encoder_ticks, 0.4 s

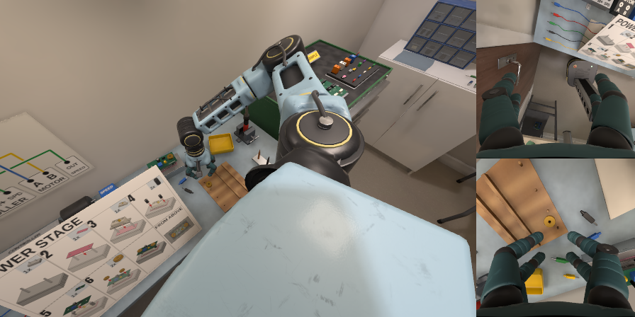R joints 85 67 -119 112 73 -59 7, 384 -298 888, 0 0 -100, 73 68 0, 34, tips 18 -25 131, 19 25 131, -19 25 131, -19 -25 131. L joints 158 70 -137 96 -68 107 -69, 412 410 1269, 0 0 -100, 0 -100 0, 112, tips 19 66 131, 19 -66 131, -19 -66 131, -19 66 131. Torso joints 807. Base. Head -60 56. Camera 89 -61 1495, 28 -49 -83, -86 -50 0
3010,2815,692,3328,2884,1372,2129,34,18,-25,131,19,25,131,-19,25,131,-19,-25,131,3848,2845,493,3145,1270,3265,1259,112,19,66,131,19,-66,131,-19,-66,131,-19,66,131,807,0,0,2048,1367,2683

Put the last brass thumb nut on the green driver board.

2964,2791,671,3298,2845,1424,2021,34,19,-26,131,19,26,131,-19,25,131,-19,-25,131,3848,2845,493,3145,1270,3265,1259,112,19,66,131,19,-66,131,-19,-66,131,-19,66,131,807,0,0,2048,1367,2683
